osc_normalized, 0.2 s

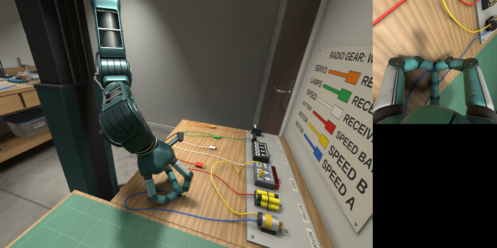R 407 -324 5, 54 -9 -84, 29 -91 28, 8, tips 0 -13 136, 8 5 134, -12 7 136. Base. Camera 457 -636 353, -12 90 -42, 99 15 5

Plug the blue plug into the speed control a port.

[0.000, 0.000, 0.000, 0.000, 0.000, 0.000, 1.00, 0.000, 0.000, 0.000, 0.000, 0.000, 0.000, 0.000, 0.000, 0.000, 0.000, 0.000, 0.000]
